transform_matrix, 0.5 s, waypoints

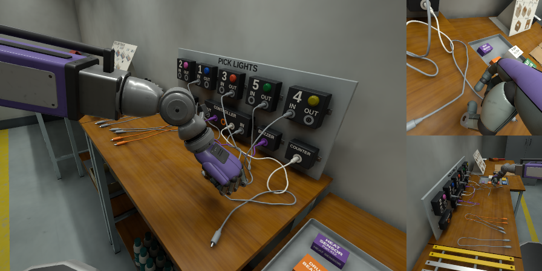R 544 -385 52, 15 16 -98, 40 -91 -8, 6, tips 18 30 104, 18 66 105, 6 36 86, -8 32 79, -18 32 70. Base. Camera 232 -633 390, 61 65 -46, 75 -66 6
matrix: 0.902 0.405 0.153 0.544 0.383 -0.911 0.157 -0.385 0.202 -0.083 -0.976 0.052; gripper: 0.006; thumb: 0.018 0.030 0.104; index: 0.018 0.066 0.105; middle: 0.006 0.036 0.086; ring: -0.008 0.032 0.079; little: -0.018 0.032 0.070
base: 0.000 0.000 0.000

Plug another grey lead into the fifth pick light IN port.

matrix: 0.539 0.840 0.061 0.558 0.808 -0.537 0.243 -0.352 0.236 -0.082 -0.968 0.050; thumb: 0.018 0.029 0.104; index: 0.018 0.065 0.105; middle: 0.006 0.036 0.087; ring: -0.008 0.032 0.078; little: -0.017 0.032 0.071
